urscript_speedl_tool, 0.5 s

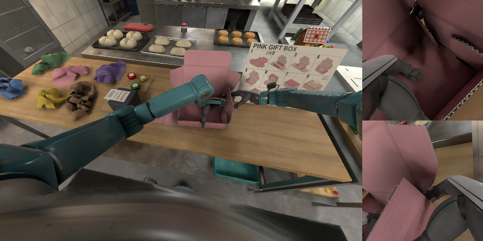R 239 458 416, -88 43 -19, -6 31 95, 96, tips 15 -7 123, 21 102 125, 4 108 125. L 114 502 345, 3 93 -38, -23 -36 -91, 96, tips 16 8 122, 21 -106 124, 4 -107 125. Base. Camera 541, 0 83 55, 100 0 0

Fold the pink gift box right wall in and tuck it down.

speedl(in_tool([-0.010, 0.012, -0.024, -0.20, 0.05, 0.00]), a=5) # right
rq_move(0) # right
set_thumb([0.004, -0.001, -0.002]) # right
set_index([-0.001, 0.011, -0.005]) # right
set_middle([0.000, -0.005, 0.000]) # right
speedl(in_tool([0.000, 0.000, 0.000, 0.00, 0.00, 0.00]), a=5) # left
rq_move(0) # left
set_thumb([0.000, 0.000, 0.000]) # left
set_index([0.000, 0.000, 0.000]) # left
set_middle([0.000, 0.000, 0.002]) # left
set_base([0.000, 0.000, 0.000])
